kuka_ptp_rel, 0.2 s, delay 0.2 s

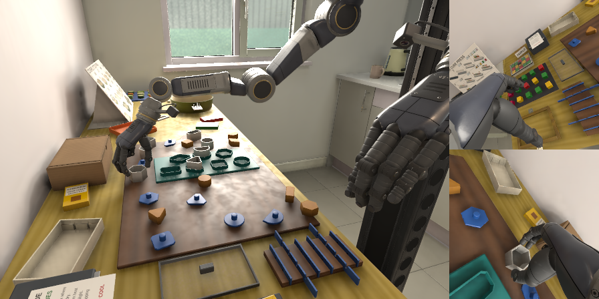R joints 16 54 -11 33 30 -55 -37, 703 -272 908, 0 0 -100, 94 34 0, 50, tips 15 14 125, 24 79 126, 6 79 126, -10 40 66, -21 39 60. L joints 71 48 -61 123 43 -98 21, 432 286 1099, 0 0 -100, -100 0 0, 96, tips 15 12 123, 21 -106 124, 4 -106 125, -13 -107 122, -28 -104 102. Torso joints 687. Base. Camera 745 477 1278, -36 -84 -41, -92 40 -1

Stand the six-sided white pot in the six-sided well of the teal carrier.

R: PTP_REL {A1 0.00, A2 0.00, A3 0.02, A4 -0.08, A5 0.02, A6 0.06, A7 -0.05}
R: GRIP(28.1)
R: SET_thumb({thumb_x 0.1, thumb_y -0.7, thumb_z 0.0})
R: SET_index({index_x 0.0, index_y -3.5, index_z 0.0})
R: SET_middle({middle_x 0.0, middle_y -0.3, middle_z -0.5})
L: PTP_REL {A1 -0.05, A2 0.02, A3 0.00, A4 -0.04, A5 -0.01, A6 0.00, A7 0.02}
